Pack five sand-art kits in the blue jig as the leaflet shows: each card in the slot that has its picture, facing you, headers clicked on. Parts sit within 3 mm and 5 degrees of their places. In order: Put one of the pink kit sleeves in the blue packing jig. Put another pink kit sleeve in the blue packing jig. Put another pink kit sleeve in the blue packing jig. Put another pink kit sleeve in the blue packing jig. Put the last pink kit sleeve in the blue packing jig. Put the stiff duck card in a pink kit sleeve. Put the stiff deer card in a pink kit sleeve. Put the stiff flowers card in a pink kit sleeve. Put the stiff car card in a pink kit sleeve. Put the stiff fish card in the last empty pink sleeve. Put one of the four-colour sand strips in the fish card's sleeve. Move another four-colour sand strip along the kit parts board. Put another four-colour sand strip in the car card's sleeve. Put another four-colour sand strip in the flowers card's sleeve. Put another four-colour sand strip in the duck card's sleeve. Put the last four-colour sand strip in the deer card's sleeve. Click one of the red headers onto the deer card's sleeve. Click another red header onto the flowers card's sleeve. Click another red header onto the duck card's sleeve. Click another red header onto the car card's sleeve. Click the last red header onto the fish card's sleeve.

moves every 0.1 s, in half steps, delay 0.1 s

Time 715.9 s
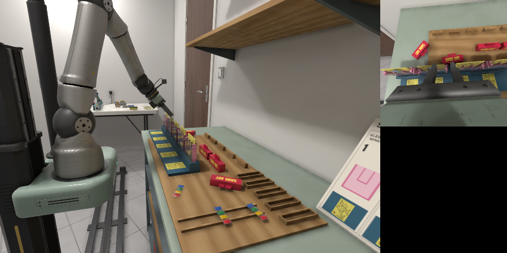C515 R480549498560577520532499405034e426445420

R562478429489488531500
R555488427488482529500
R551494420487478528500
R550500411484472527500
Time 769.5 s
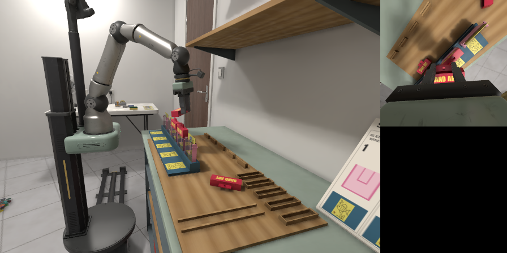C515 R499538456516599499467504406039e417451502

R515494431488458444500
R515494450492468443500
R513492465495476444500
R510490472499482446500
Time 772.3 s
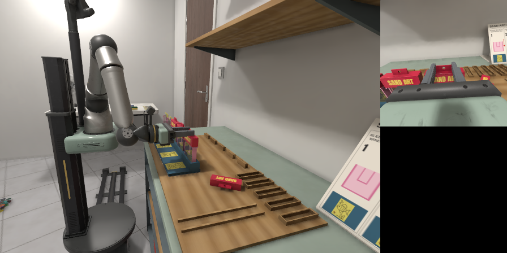C515 R505550428594500533533499406039e418476449

R500524500498500508500
R500524500
R500522500
R500512500500500504500
R500500500501502502500
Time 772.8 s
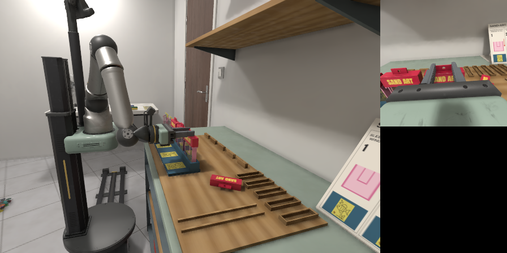C515 R505550428594500533533499406039e418476449

R500492500500502500500
R500484500500500500500
R500486500
hold
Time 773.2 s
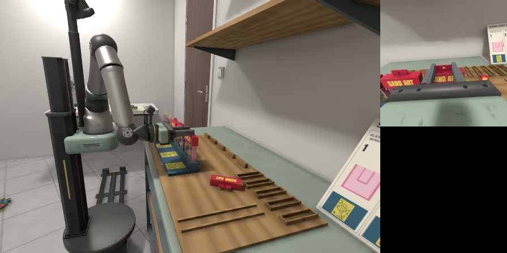C515 R505549428595500532532499405039e417475450

hold
R500506500
R500512500
R500510500
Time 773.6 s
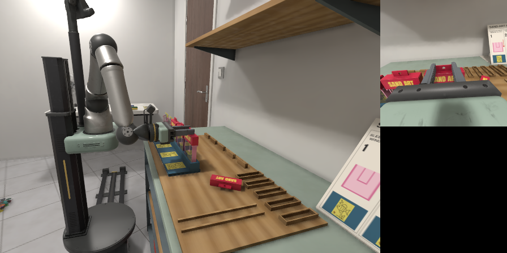C515 R505550428595500533533499405039e418475449

R500504500500500500510
R500502500
hold
hold
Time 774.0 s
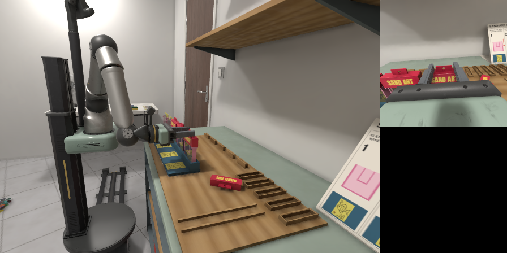C515 R505550428595500533533499405049e418476449

R497498499
R482488495
R467474493500500500504
R464460507
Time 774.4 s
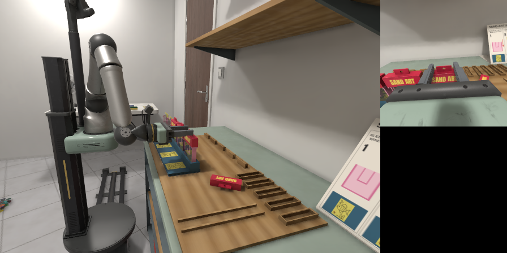C515 R502548427595500533533499405049e417475449

R470456527
R477468557
R483484577
R489494571
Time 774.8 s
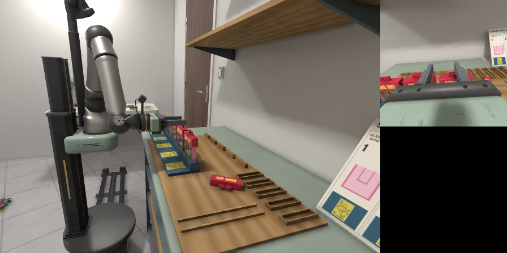C515 R496541436595500532532499405053e411466456

R491498549
R495500525
hold
hold
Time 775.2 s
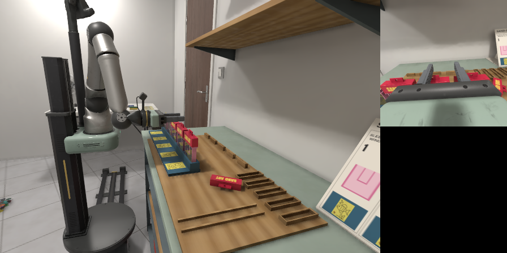C515 R494540445595500532532499405053e410462461

hold
B500499500
B500494500
B500485500
R502502499 B501474500
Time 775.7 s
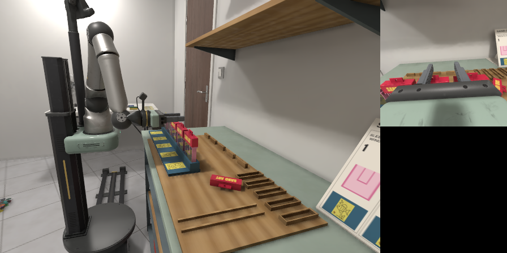C515 R495540444595500533533499405053e410462460

B501464500
B501455500
B501448500
B501442500
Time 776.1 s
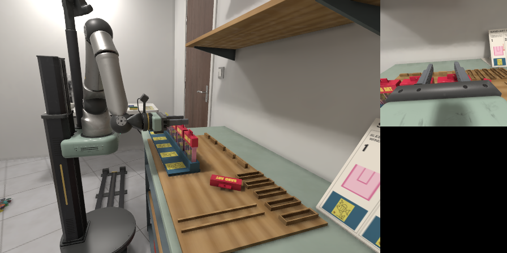C515 R500540427595500533533499405053e417462440

B502438500
B502436501
B501435501
B501436500
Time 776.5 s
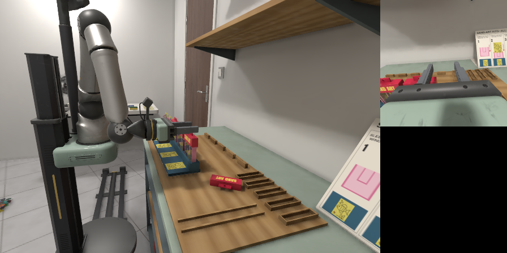C515 R508540404594500533533499406053e424462420

B502439500
B501443500
B501449500
B502457500
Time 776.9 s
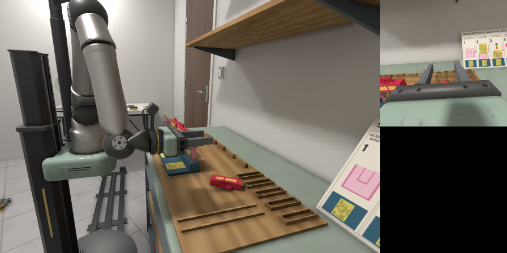C515 R516540378594500533533499406053e432462394

B501466500
R498498501 B500475500
B500485500
hold
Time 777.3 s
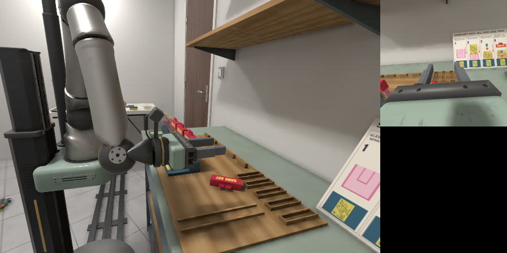C515 R522540362594500533533499406053e437462377

hold
hold
hold
hold
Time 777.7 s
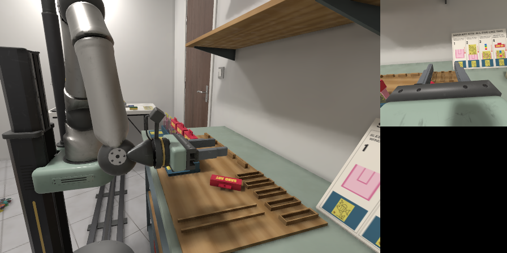C515 R522540362594500533533499406053e437462378

R499496487496500512500
R493492471490502528500
R488490460486504545500
R484490453482508557500
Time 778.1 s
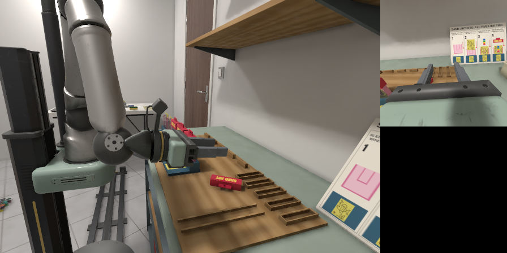C515 R521539357594516532532500405053e435459381

R477494457480516565500
R472502468482524569500
R469510489487532565500
R468518509493538559500
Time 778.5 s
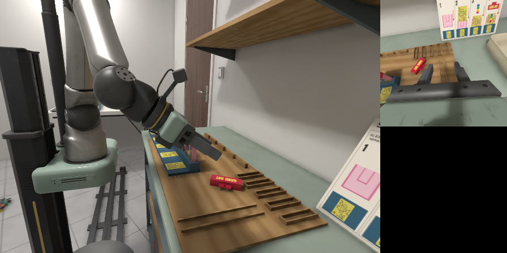C515 R515539349577562515518500402053e428449397

R470524527496542550500
R474528538498542542500
R479530545503540538500
R483532544507540536500
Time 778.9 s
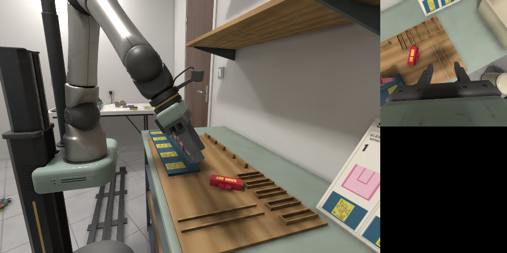C515 R509543355552585493487500401053e424445411

R488534541511546536500
R492534543516550540500
R500536540520554542500
R507536541523558540500
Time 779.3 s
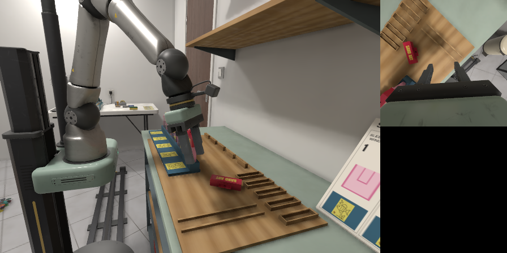C515 R507551365522597489453501412053e430446416

R515534538528558537500
R524532537533558533500
R532534534537560531500
R537532536541560526500
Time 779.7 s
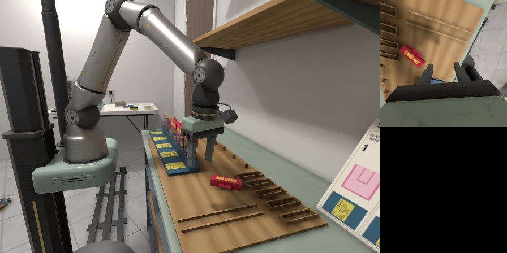C515 R512558373494599509419500441053e449454415

R540530536542558518500
R542528535544558512500
R544528536546558508500
R548528533547558503500
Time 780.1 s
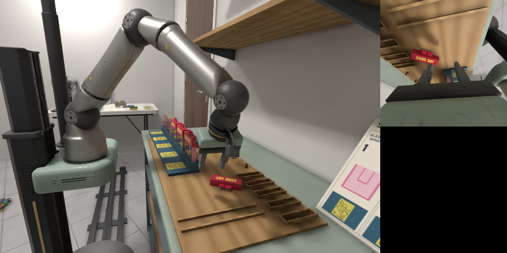C515 R522565382494588548401500488053e466468405

R547530532544556498500
R543534527540552496500
R534538519531538492500
R520540509517522494500
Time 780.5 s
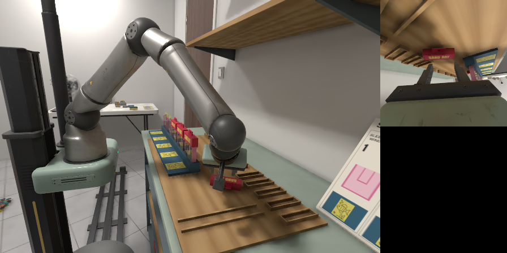C515 R530572387515571569403499522053e469474398

R508528505508510497500
hold
R500502500499502498500
hold
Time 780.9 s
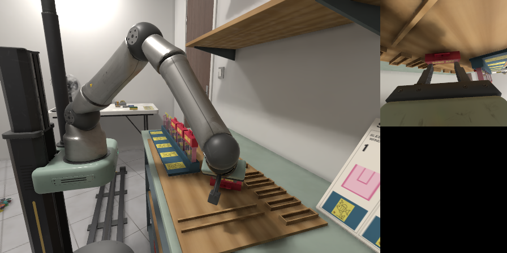C515 R532576388521567571404500529053e471478394

hold
R503512501
R503532501
R503540501
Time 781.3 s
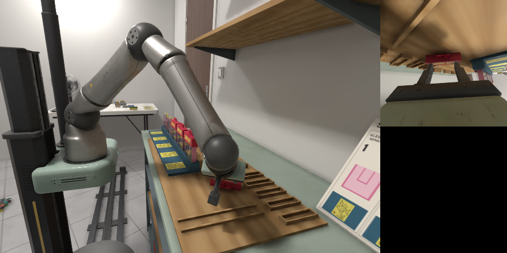C515 R533579388522567571404500529053e471478394

R500536500
R500524500
R500510500499500498477
hold
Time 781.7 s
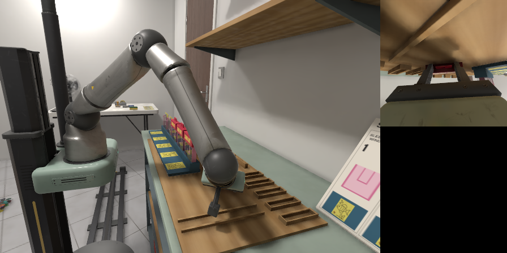C515 R533585388522567571404500529052e474482392

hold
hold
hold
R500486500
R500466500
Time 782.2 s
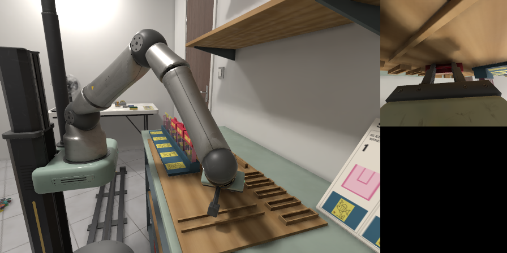C515 R533584388522567570404501529039e473481392

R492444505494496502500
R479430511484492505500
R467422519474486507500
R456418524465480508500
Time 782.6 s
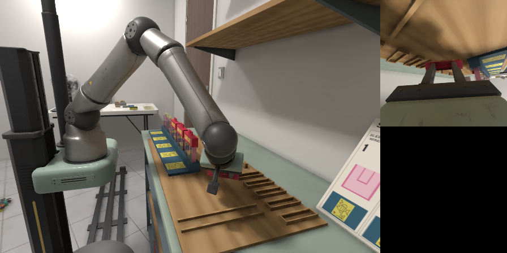C515 R530572390518574565403501525040e469474397

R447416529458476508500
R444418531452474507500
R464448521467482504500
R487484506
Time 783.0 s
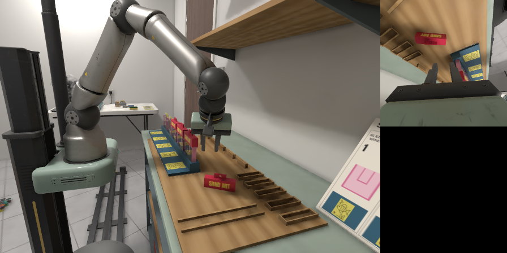C515 R519554397505591541400502508030e453456415

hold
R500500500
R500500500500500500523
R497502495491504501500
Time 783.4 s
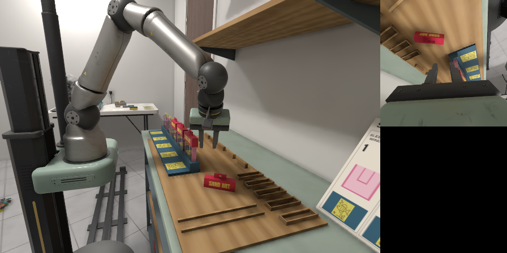C515 R518554397504592540400501507030e450455417

R492502488478508502500
R493506481458514505500
R494512475442518509500
R508518478432518513500
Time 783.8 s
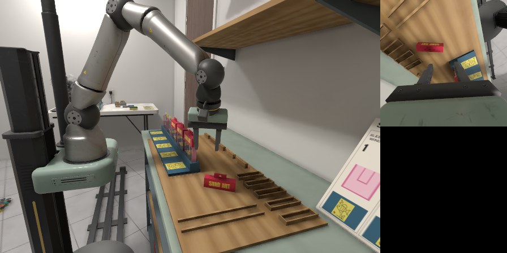C515 R516555393503599517401500515053e447453421

R527524483427514516500
R547532491427510516500
R558540501432506516500
R547544503448504512500
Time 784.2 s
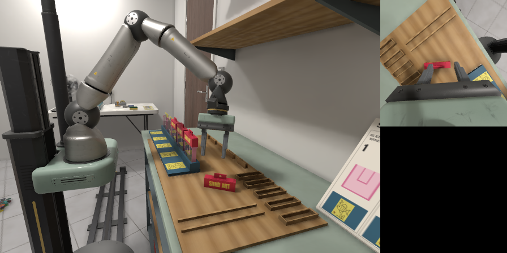C515 R523561390491593466403500525053e455458439

R527544502471502507500
R509530499
R503514501497500499500
hold
